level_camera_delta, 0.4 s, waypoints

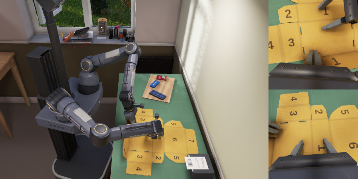R 148 1060 874, 4 86 51, 100 0 -8, 70. L 27 1043 943, 27 95 -14, -30 -6 -95, 6. Base. Camera 1078, 1 62 78, 100 -2 0

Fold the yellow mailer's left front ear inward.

R498510501499500500501 L498501500491480511502 B500500500
